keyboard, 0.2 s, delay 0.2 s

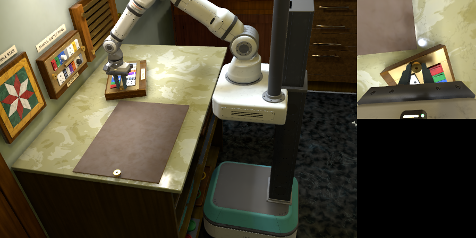R -364 872 1457, 0 100 0, -96 0 27, 26. Base. Camera 940, -6 60 80, 100 9 0

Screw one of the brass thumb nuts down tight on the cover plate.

> x26
